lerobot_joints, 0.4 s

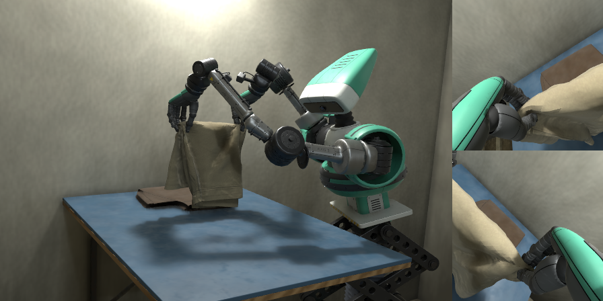R joints 157 15 -103 93 -71 113 -56, 459 -40 1089, 0 0 -100, 54 -84 0, 1, tips 16 33 124, 22 50 125, 4 50 126, -13 47 122, -27 49 109. L joints 107 8 -34 55 66 -99 -22, 650 41 1088, 3 1 -100, -50 86 0, 1, tips 19 -42 122, 20 -60 126, 4 -56 125, -12 -51 122, -28 -52 110. Torso joints 136. Base. Camera 774 1612 1270, -16 -97 -15, -99 15 5
{"right_j1.pos": 156.6, "right_j2.pos": 14.8, "right_j3.pos": -102.9, "right_j4.pos": 93.4, "right_j5.pos": -70.9, "right_j6.pos": 113.4, "right_j7.pos": -55.9, "right_grip.pos": 1, "right_thumb_x.pos": 15.7, "right_thumb_y.pos": 33.4, "right_thumb_z.pos": 124.0, "right_index_x.pos": 21.9, "right_index_y.pos": 49.7, "right_index_z.pos": 125.5, "right_middle_x.pos": 3.8, "right_middle_y.pos": 49.7, "right_middle_z.pos": 126.3, "right_ring_x.pos": -12.6, "right_ring_y.pos": 46.5, "right_ring_z.pos": 121.8, "right_little_x.pos": -27.1, "right_little_y.pos": 48.7, "right_little_z.pos": 109.3, "left_j1.pos": 106.9, "left_j2.pos": 7.9, "left_j3.pos": -33.6, "left_j4.pos": 55.0, "left_j5.pos": 65.8, "left_j6.pos": -99.4, "left_j7.pos": -22.0, "left_grip.pos": 1, "left_thumb_x.pos": 19.3, "left_thumb_y.pos": -41.8, "left_thumb_z.pos": 121.8, "left_index_x.pos": 20.1, "left_index_y.pos": -59.7, "left_index_z.pos": 126.2, "left_middle_x.pos": 4.1, "left_middle_y.pos": -55.8, "left_middle_z.pos": 125.4, "left_ring_x.pos": -12.5, "left_ring_y.pos": -50.9, "left_ring_z.pos": 122.0, "left_little_x.pos": -28.0, "left_little_y.pos": -52.0, "left_little_z.pos": 109.6, "t1.pos": 135.9, "forward.pos": 0.0, "left.pos": 0.0, "turn_left.pos": 0.0}

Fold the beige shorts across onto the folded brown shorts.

{"right_j1.pos": 155.5, "right_j2.pos": 9.8, "right_j3.pos": -101.7, "right_j4.pos": 89.0, "right_j5.pos": -71.9, "right_j6.pos": 112.0, "right_j7.pos": -58.6, "right_grip.pos": 0, "right_thumb_x.pos": 19.2, "right_thumb_y.pos": 69.1, "right_thumb_z.pos": 106.8, "right_index_x.pos": 18.0, "right_index_y.pos": 27.8, "right_index_z.pos": 114.5, "right_middle_x.pos": 5.0, "right_middle_y.pos": 37.4, "right_middle_z.pos": 119.5, "right_ring_x.pos": -12.6, "right_ring_y.pos": 47.2, "right_ring_z.pos": 121.7, "right_little_x.pos": -27.5, "right_little_y.pos": 49.4, "right_little_z.pos": 109.3, "left_j1.pos": 104.6, "left_j2.pos": 13.5, "left_j3.pos": -31.9, "left_j4.pos": 60.2, "left_j5.pos": 65.7, "left_j6.pos": -101.8, "left_j7.pos": -20.0, "left_grip.pos": 0, "left_thumb_x.pos": 20.0, "left_thumb_y.pos": -69.7, "left_thumb_z.pos": 106.8, "left_index_x.pos": 19.7, "left_index_y.pos": -36.5, "left_index_z.pos": 116.3, "left_middle_x.pos": 4.7, "left_middle_y.pos": -45.5, "left_middle_z.pos": 120.2, "left_ring_x.pos": -12.2, "left_ring_y.pos": -50.3, "left_ring_z.pos": 121.3, "left_little_x.pos": -27.9, "left_little_y.pos": -52.0, "left_little_z.pos": 109.6, "t1.pos": 136.4, "forward.pos": -2.8, "left.pos": -1.0, "turn_left.pos": -3.9}
